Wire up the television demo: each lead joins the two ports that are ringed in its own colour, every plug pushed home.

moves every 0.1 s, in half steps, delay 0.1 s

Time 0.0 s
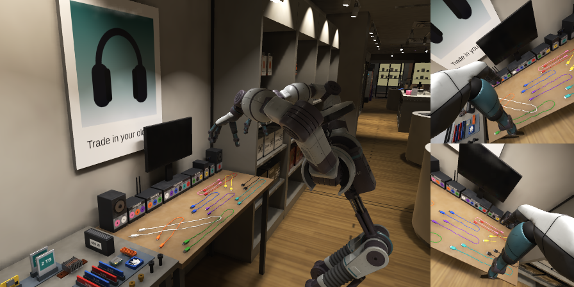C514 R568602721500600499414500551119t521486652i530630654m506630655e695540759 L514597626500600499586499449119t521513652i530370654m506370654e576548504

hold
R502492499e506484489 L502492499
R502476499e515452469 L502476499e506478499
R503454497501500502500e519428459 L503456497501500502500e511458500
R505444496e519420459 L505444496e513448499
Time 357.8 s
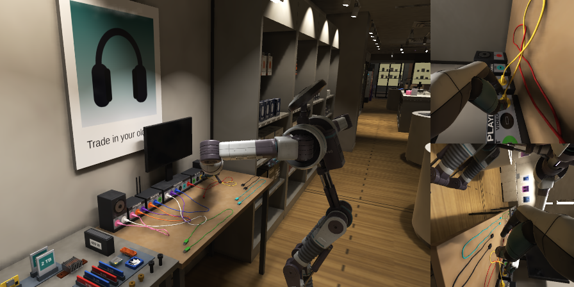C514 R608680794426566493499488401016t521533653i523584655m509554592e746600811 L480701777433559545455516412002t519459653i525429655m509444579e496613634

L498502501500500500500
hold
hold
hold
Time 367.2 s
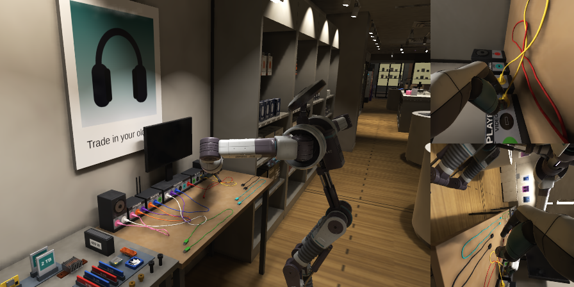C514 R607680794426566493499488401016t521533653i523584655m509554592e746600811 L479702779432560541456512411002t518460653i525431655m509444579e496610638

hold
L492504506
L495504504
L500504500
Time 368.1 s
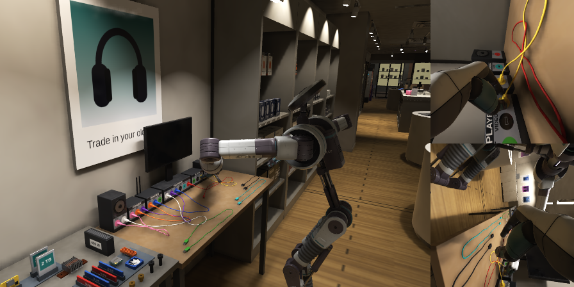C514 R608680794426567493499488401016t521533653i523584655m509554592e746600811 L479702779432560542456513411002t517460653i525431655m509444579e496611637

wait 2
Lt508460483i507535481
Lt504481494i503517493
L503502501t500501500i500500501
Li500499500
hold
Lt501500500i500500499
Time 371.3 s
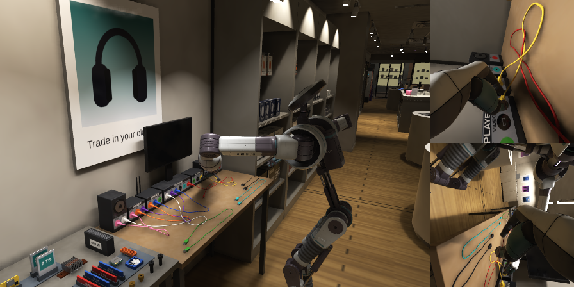C514 R608680794426566493499488401016t521533653i523584655m509554592e746600811 L481703777439567542452510413002t521459653i524427655m509446592e496605638

Li505533484m500500496
Lt504464484m500500496
Lm500500496
Li506534484m500500496
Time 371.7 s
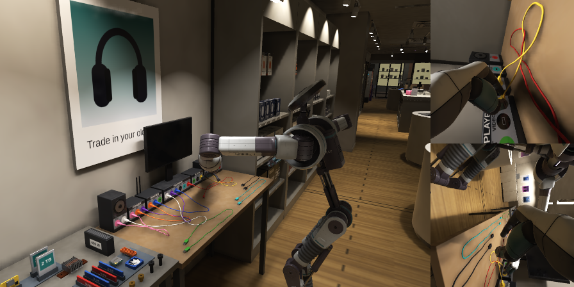C514 R607680794426567493499488401016t521533653i523584655m509554592e746600811 L480703777438567541452510413000t521457653i525427655m509446587e496605638

hold
Lt506463484i506535483m500500496
L499500503t507460481i508538480m500500496
L495500504t507459481
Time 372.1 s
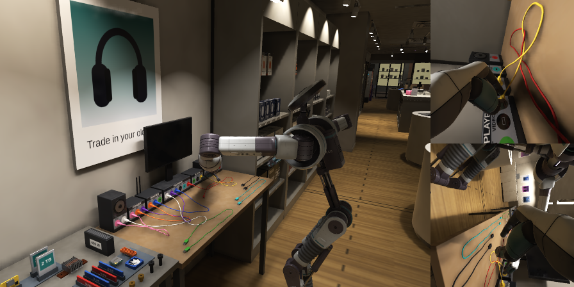C514 R607680794426567493499488401016t521533653i523584655m509554592e746600811 L480703777439567541452510413000t521457653i524427655m509446582e496605638

L493500505500502500500m500499498
L489498505500506500500m500498498
L487500506
L486502508501496502500
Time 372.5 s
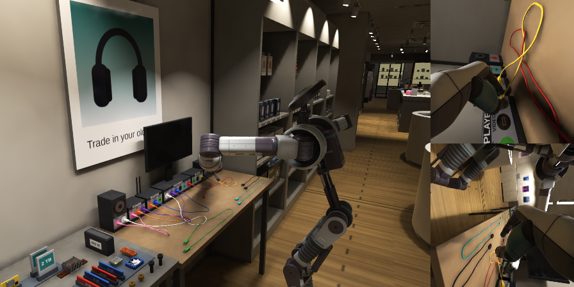C514 R608680794426566493499488401016t521533653i523584655m509554592e746600811 L480703778440567542451510414001t522457653i524427654m509445579e496605638

L487502510501490502500
L488500512500488500500
L485498511500494500500
L482498510501504502500
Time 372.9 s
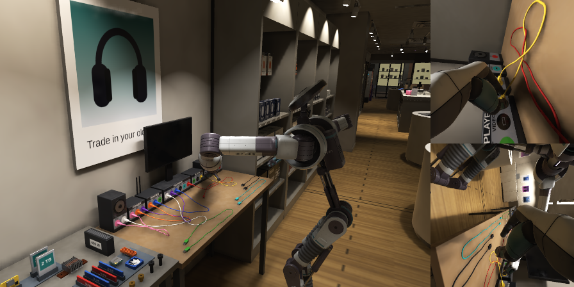C514 R608680794426566493499488401016t521533653i523584655m509554592e746600811 L480703778438568540455510411001t522458653i524428654m509444578e496604640

L480498509501510502500
L477500508501510502500
L478502510503504501500
L480504513503496501500
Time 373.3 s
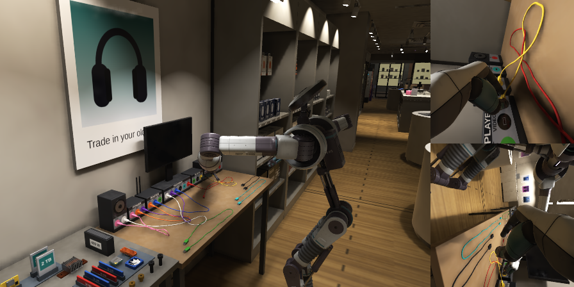C514 R608680793426566493499488401016t521533653i523584655m509554592e746600811 L480703778440568542450510414001t523458653i524428654m509444578e496605639

L479502516501490502500
L479502518501488502500
L477500517
L473500514503502501500
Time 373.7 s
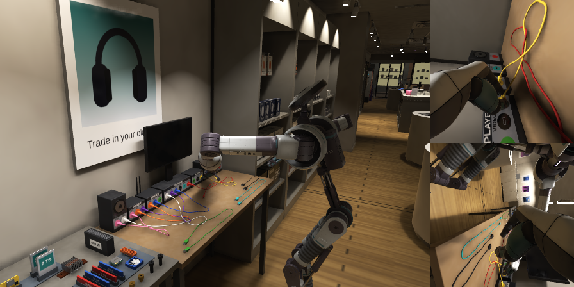C514 R608680793426566493499488401016t521533653i523584655m509554592e746600811 L480703778437568539455510411002t523459653i525429654m509444578e496604641

L471500513503510501500
L468502512501512502500
L470502515501504502500
L470504517503494501500
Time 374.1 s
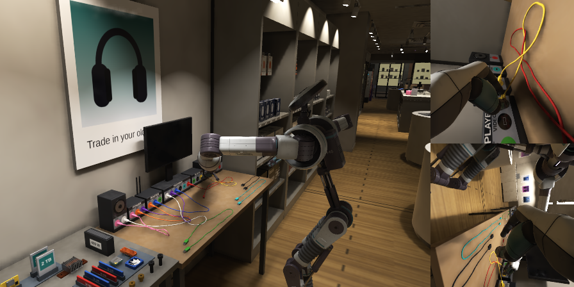C514 R608680793426566493499488401016t521533653i523584655m509554592e746600811 L480703778440568543450510414002t524458653i525429654m509444578e496605639

L472504521503488501500e502502519
L470504522503488501500e502496525
L468502521e502504514
L495506504500502500500e500504496
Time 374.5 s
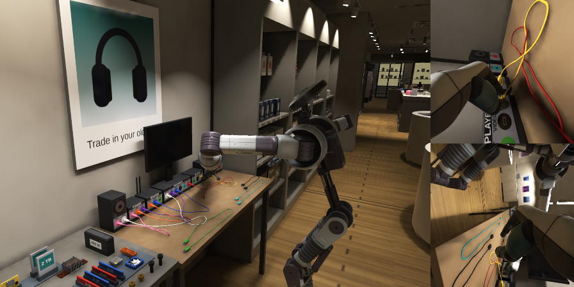C514 R608680793426566493499488401016t521533653i523584655m509554592e746600811 L479703778438568539455510411002t524459653i525429654m509444578e496603642

Le499506494
hold
hold
hold
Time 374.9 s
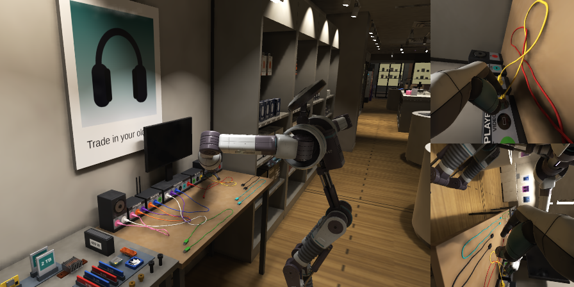C514 R607680794426567493499488401016t521533653i523584655m509554592e746600811 L480703778439568540454510412002t523459653i524429654m509444578e496602641

hold
L499504503
L503504501
L503504501
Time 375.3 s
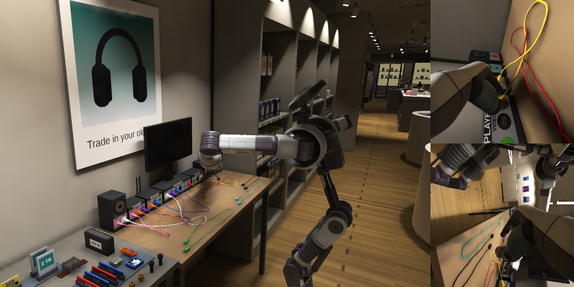C514 R608680794426566493499488401016t521533653i523584655m509554592e746600811 L480703778439568540454510412002t522459653i524429654m509444578e496602641

L503504501
hold
hold
L500500500500500500500
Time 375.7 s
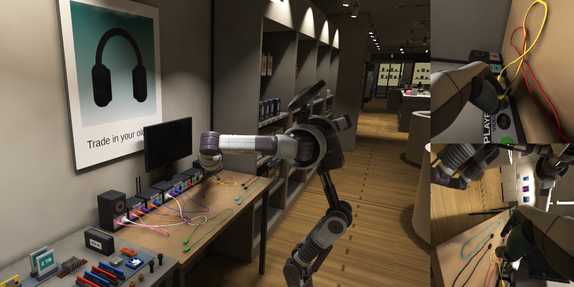C514 R608680794426567493499488401016t521533653i523584655m509554592e746600811 L480703778438568540454510412002t522459653i524429654m509444578e496603641

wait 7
Lt504469488i505527488
L503502501t501491498i501508498
Lt500501500i500499500
L503502501499502498500
Lt500500499
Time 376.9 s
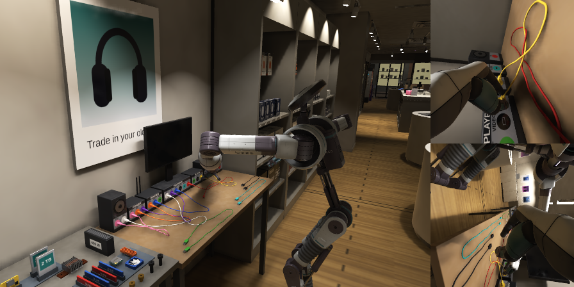C514 R608680794426567493499488401016t521533653i523584655m509554592e746600811 L480703778439568540454510412005t521461654i524427654m509444578e496603641

Lt501500500i500499500
Lt501502500i499497500
Lt501506500i499491500m500500502
Lt501507499i499491500m500501509
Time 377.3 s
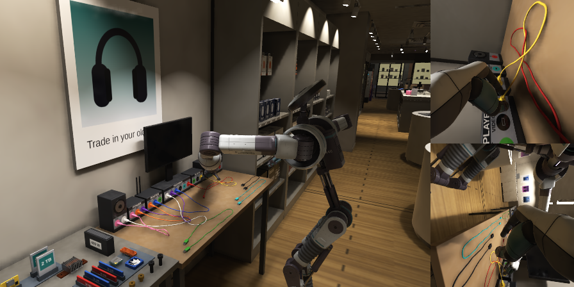C514 R608680794426566493499488401016t521533653i523584655m509554592e746600811 L480703778439569540454510412010t522464654i524424654m509444579e496603641

Lt500505499m500501506
Lt500501500m500502509
Lm499500506
Li500500501m499500507
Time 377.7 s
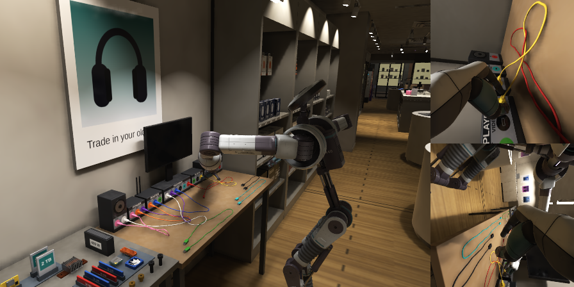C514 R608680794426566493499488401016t521533653i523584655m509554592e746600811 L480703778439569540454510412017t522468653i523417654m509446587e496603641

Lm500500503
L501496497500498500500m500500502
L507478491500494500500
L514460481500486500500
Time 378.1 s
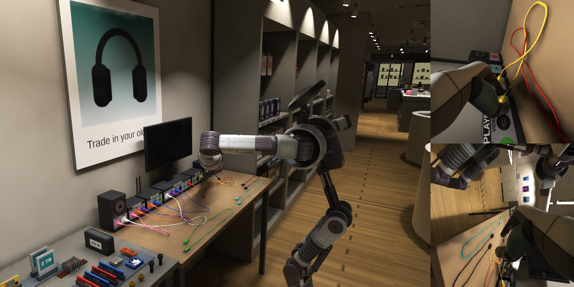C514 R607680794426567493499488401016t521533653i523584655m509554592e746600811 L480703778439569539455510411016t522468653i523417655m509446592e496602641

L515452465499472498500
L516456452498460496500
L512466447498452496500e503466497
L506478447498448496500e501490497
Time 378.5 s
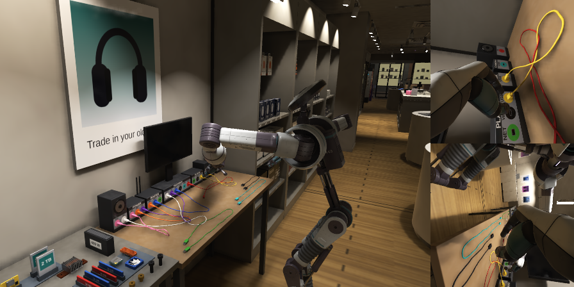C514 R608680794426566493499488401016t521533653i523584655m509554592e746600811 L484692768432570522480511403016t522468653i523417655m508446592e496590639

L501488447498446496500e501498508
L500488450498446496500e503496516
L502494449498446496500e502502525
L500494450499446498500e501506523
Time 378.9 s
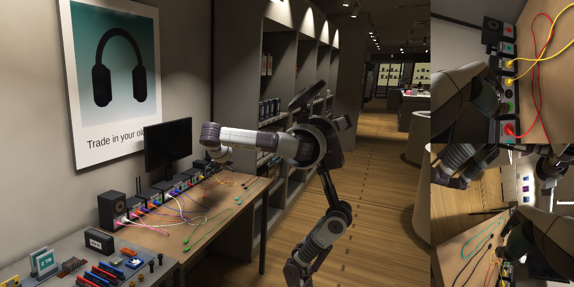C514 R607680794426566493499488401016t521533653i523584655m509554592e746600811 L484690757431572498514510402016t522468653i523417655m508446592e497590639

L498498451499446498500e502512530
L495494452499446498500e502510525
L496502451501446497500e501518523
L495500452501446497500e501518523
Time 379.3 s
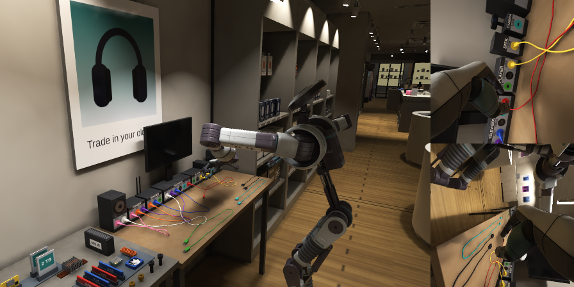C514 R608680794426566493499488401016t521533653i523584655m509554592e746600811 L484689745438574472551510414016t522468653i523417655m508446592e497592643

L494504450501446497500e501522523
L493502449501446497500e502516519
L491500449502446499500e503506523
L491504449502446499500e502512521
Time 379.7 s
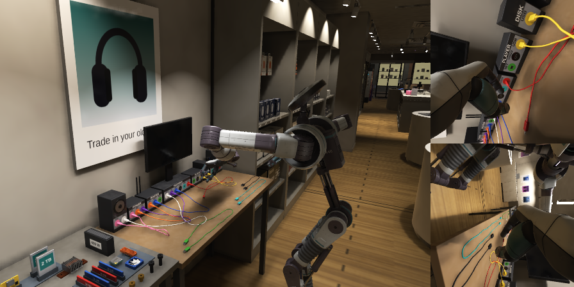C514 R608680794426566493499488401016t521533653i523584655m509554592e746600811 L483689731457576451583510445016t522468653i523417655m508446592e497595647

L491506449501446497500e500522511
L491506449501448497500e500524504
L494508455500454500500e501508508
L494510461500460500500e504492514
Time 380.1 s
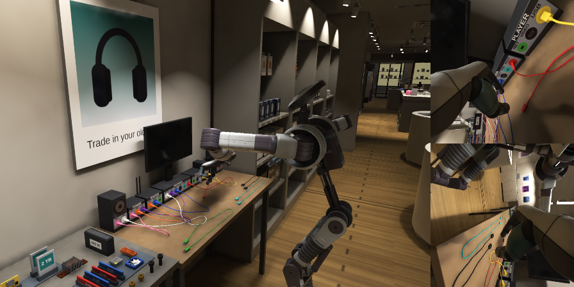C514 R607680794426567493499488401016t521533653i523584655m509554592e746600811 L483691720479577440597510478016t522468653i523417655m508446592e497599648

L494512472500468500500e504484514
L496514480500478500500e502496510
L498512490500488500500e500504504
hold
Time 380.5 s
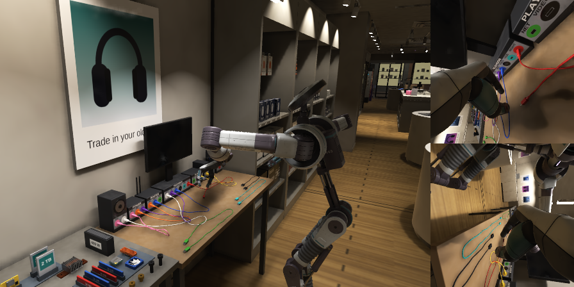C514 R608681794426566493499488401016t521533653i523584655m509554592e746600811 L483693715489577437599510495016t522468653i523417655m508446592e497597649

hold
hold
hold
L501502502i500502500
L501516502492500501500t500499500
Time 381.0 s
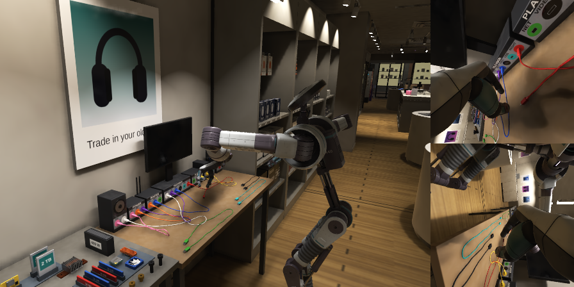C514 R608680794426566493499488401016t521533653i523584655m509554592e746600811 L483693715489577437599510496016t522468653i523417655m508446592e497597650

L502532504486498502500t500492498i501509498m500500499
L502546506481496502500t500498500i500502500m500500501
L501550508479496502500t499497499i500504499m500499500
L502552506483498501500t500492498i501508498m500500498e513536545
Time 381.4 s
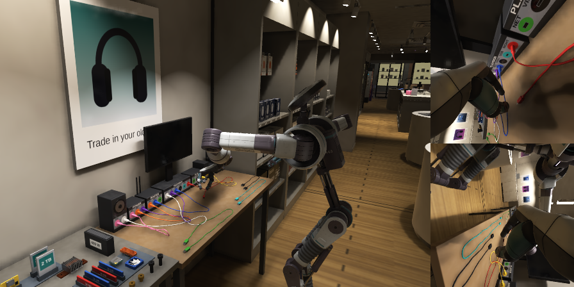C514 R608680794426567493499488401016t521533653i523584655m509554592e746600811 L483698715490571431599511496008t522463652i524423654m508446592e499602656

L502548504492498501500t500500501i500498500m500500501e509528531
L500538500t500502501m500500501
L499534498
L498522501
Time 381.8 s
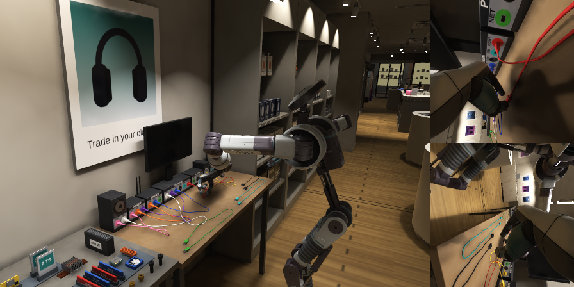C514 R608680794426567493499488401016t521533653i523584655m509554592e746600811 L483709716490565425599511497009t522463653i524421654m508446593e501610664

L500518500
L502512499
hold
Lt505503501
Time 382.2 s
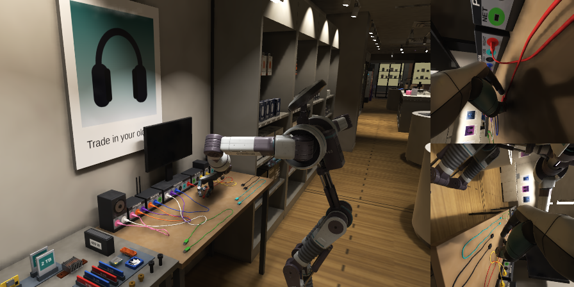C514 R608680794426566493499488401016t521533653i523584655m509554592e746600811 L483711716490565425599511497009t517462652i524420655m508446593e501612665

Lt507504501
Lt506501501i500501500
Lt505497501i500504500
Lt504497501
Lt504497501i500504500
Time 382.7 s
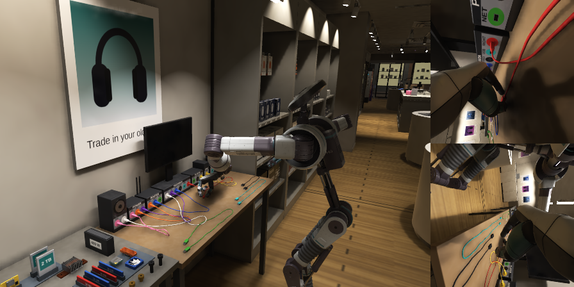C514 R608680794426566493499488401016t521533653i523584655m509554592e746600811 L483711716491565425599511497007t517461653i524422655m508446593e501612665

Lt504496500i500504500
Lt504495500i500505500
Li501505500
Lt504495500i501506500
Lt504496500i501507499
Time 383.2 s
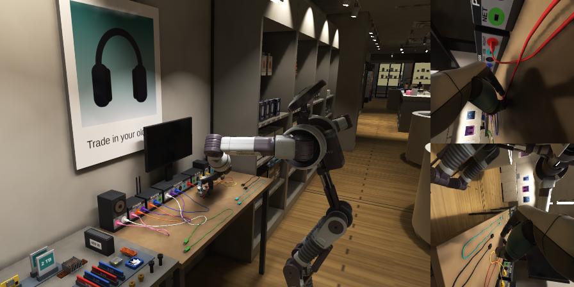C514 R608680794426566493499488401016t521533653i523584655m509554592e746600811 L483711716490565425599512497002t518457653i524425655m508446593e501612665

Lt503496500i501508499
Lt504497499i501507498
Lt504491497i502513496m500500496
Lt505485495i503518493
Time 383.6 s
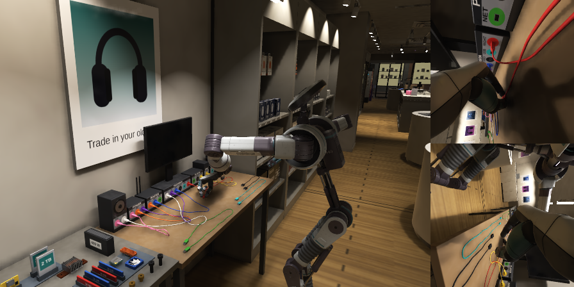C514 R608680794426566493499488401016t521533653i523584655m509554592e746600811 L483711716490565425599512497000t518456653i524427656m508446593e501612665

Lt504484495i503519493m500501496
Li503519493m500500496
Lm500500496
Lm500500496
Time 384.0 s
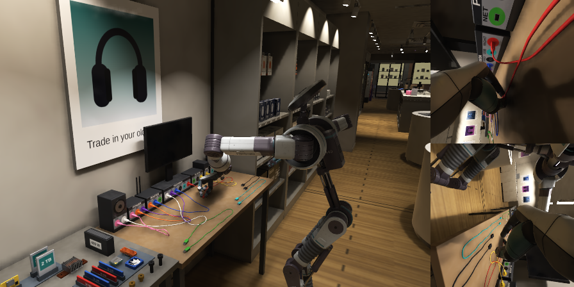C514 R608680794426566493499488401016t521533653i523584655m509554592e746600811 L483711716490565425599512497000t519454652i524428656m509446588e501612665

Lm500500496
hold
L502504499m500500496
L503486503501502497500
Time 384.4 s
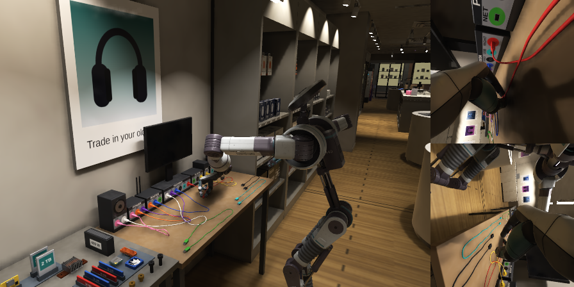C514 R608680794426566493499488401016t521533653i523584655m509554592e746600811 L483711716489565425599513497000t519454652i524428656m509446583e501612665

L508464509501506497500m500500497
L518440527499516498500t504488496i503516494m500499498e501450508
L531432547500526500500t503493498i502511496m500499498e508442523
L546438572500538500500t503494499i502509498m500499498e513446536
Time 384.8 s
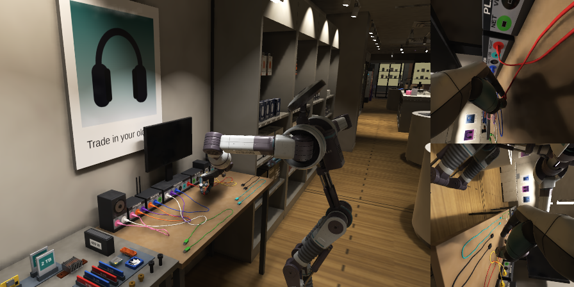C514 R607680794426567493499488401016t521533653i523584655m509554592e746600811 L484705718486565426599511491000t519454652i524428655m509445580e501606665

L555452587500546500500i501508498e518454547
L559468592498550501500t502492498e522462551
L559476592500550500500t502490497i501510496e524466551
L559484592499552498500t502488497i502512496e526470550
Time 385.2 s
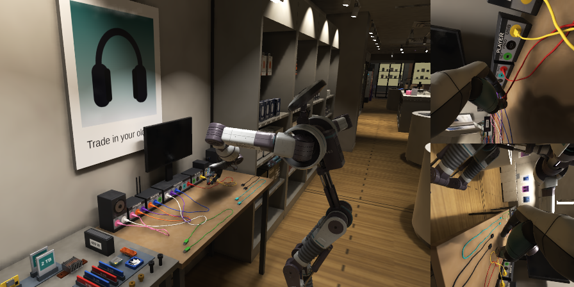C514 R608680794426566493499488401016t521533653i523584655m509554592e746600811 L494694736463565434591511460000t519456653i525429656m509444578e505596674

L559490592499552498500t502487496i502513495e524474544
L558492593500552500500t502485495i502515495e521482539
L558496593502552499500t503484495i502516494e508518518
L557500591502552499500i503517494e491554495
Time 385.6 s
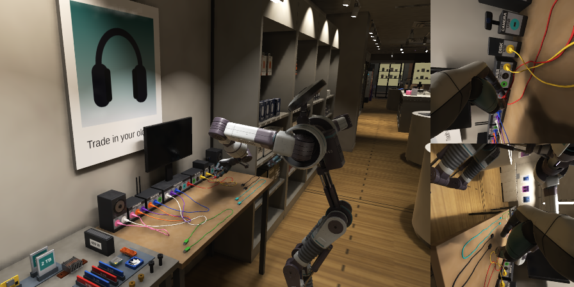C514 R608680794426566493499488401016t521533653i523584655m509554592e746600811 L507690760439564454566510426000t518455653i524429655m509444578e510592685

L552500591502554499500t504484495e488568488
L551504591502554499500e491564489
L549500592503554501500e498546494
L547506593503552501500e502522506
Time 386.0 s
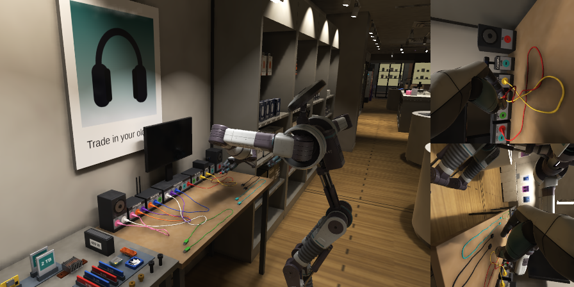C514 R607680794426567493499488401016t521533653i523584655m509554592e746600811 L518691781426565481533510406000t518455653i525429655m509444578e509604684

L542506597502554499500e507508512
L537508600502554499500e500530500
L531508602502554499500e499532498
L520518602502552499500e507522510
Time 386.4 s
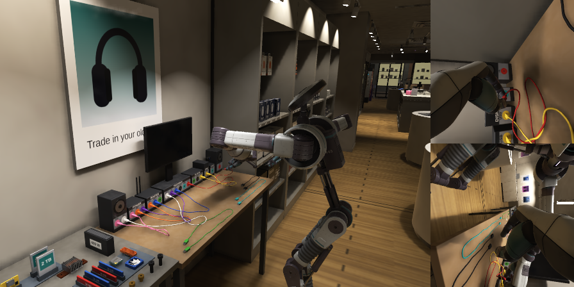C514 R608680794426566493499488401016t521533653i523584655m509554592e746600811 L526691801424564506500510400000t518455653i525429655m509444578e510606686

L511516606502550499500e512506519
L496524602501546497500e514510522
L481530593501540497500e515518524
L465528576502528499500e516522521
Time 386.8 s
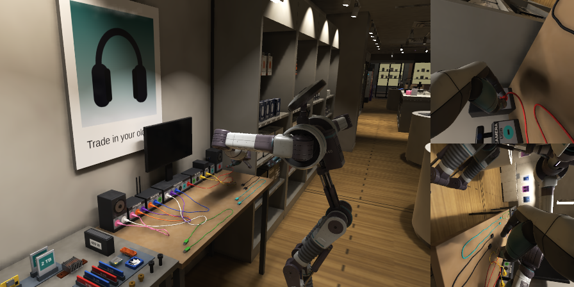C514 R608680794426567493499488401016t521533653i523584655m509554592e746600811 L530695824431565532466509407000t518455653i525429655m509444578e513609691

L461524556502518499500e514524518
L461520536e509520511
L468518522501504497500
L481508512
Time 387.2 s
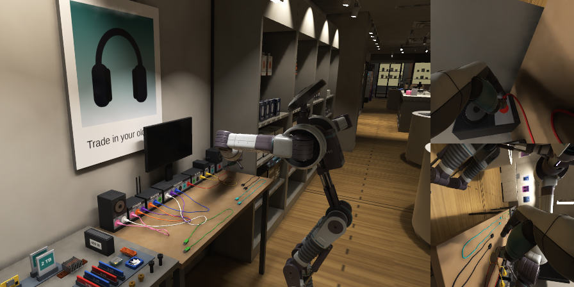C514 R607680794426567493499488401016t521533653i523584655m509554592e746600811 L523700838436565542453509413000t518455653i525430655m509444578e517612696

L491500504t505489497i501511496
Lt504493498i500507498
hold
Lt504491498i501508498
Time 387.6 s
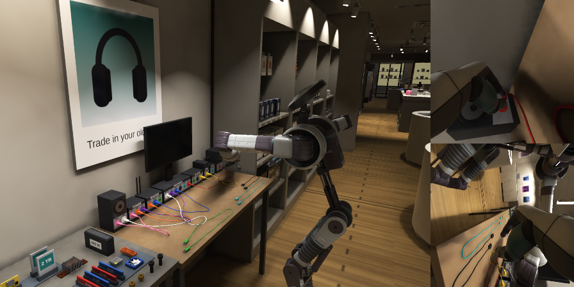C514 R608680794426566493499488401016t521533653i523584655m509554592e746600811 L520701839437565542452510413000t518455653i525429655m509444578e517613697

L496502500i501509497
L490502502
L490500502t504490497
hold
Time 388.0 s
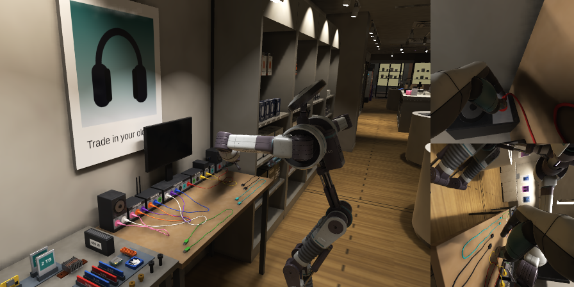C514 R608680794426566493499488401016t521533653i523584655m509554592e746600811 L519702839437565542452510413000t519456653i524429655m509444578e517614696

L496500500
L495500498
L496500500
L500500504
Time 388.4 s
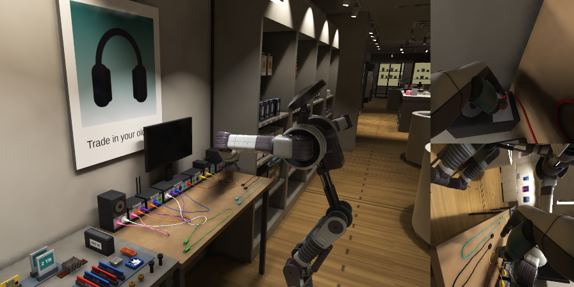C514 R608680794426566493499488401016t521533653i523584655m509554592e746600811 L518702839437565542452510413000t519456653i524429655m509444578e517614696

L500500504
L497500499
L496500500
L497500503
